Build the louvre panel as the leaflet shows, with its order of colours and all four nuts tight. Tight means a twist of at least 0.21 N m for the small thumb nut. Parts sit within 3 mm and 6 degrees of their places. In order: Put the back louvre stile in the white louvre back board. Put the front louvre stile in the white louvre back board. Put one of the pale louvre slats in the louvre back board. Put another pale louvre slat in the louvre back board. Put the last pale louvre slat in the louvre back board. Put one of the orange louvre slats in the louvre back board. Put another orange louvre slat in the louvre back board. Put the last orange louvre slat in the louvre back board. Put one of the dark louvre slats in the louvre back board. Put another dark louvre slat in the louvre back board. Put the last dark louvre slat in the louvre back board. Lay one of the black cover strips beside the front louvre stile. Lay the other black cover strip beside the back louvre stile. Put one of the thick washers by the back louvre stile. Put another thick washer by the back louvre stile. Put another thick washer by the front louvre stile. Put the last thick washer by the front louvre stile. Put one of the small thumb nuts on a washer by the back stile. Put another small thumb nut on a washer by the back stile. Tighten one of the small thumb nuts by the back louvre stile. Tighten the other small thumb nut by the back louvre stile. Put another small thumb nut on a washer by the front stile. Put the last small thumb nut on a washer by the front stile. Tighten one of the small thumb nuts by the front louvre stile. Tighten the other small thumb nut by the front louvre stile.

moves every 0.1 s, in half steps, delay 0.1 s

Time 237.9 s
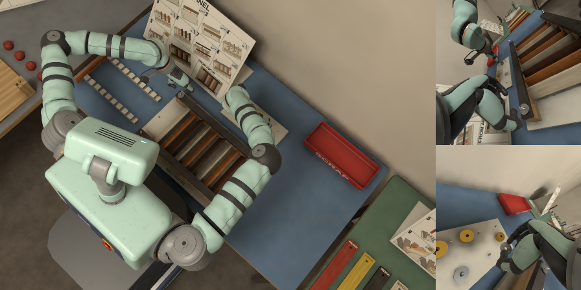C571 R553851386500600501594500466009t515523591i515552592m505537554e545773330 L485841416500600499406501534020t513483591i514438592m505463562e391789425

R472452442498528500500m500501499
R462478422498538500500
R458494415498542500500
R458498413498544500500
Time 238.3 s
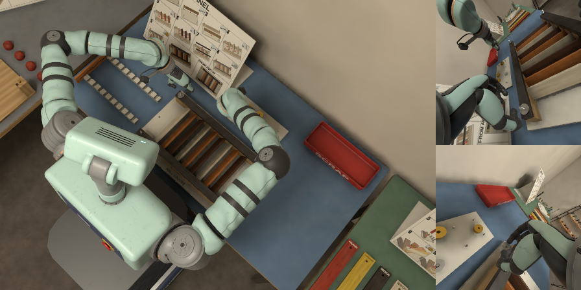C571 R547843373500600501584501445009t515523591i515552592m505538553e548763325 L485841416500600499406501534020t513483591i514438592m505463562e391789425

R457498411498544500500
R455498411498544500500
R458500413498544500500e532520465
R458500413498544502500e533532463
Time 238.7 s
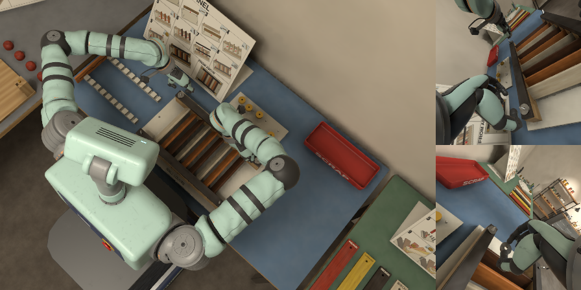C571 R537842354500600501562501421009t515523591i515552592m505538553e554762319 L485841416500600499406501534020t513483591i514438592m505463562e391789425

R456500413496544503500
R455500411496542503500
R457498411498542500500
R458500413498544500500
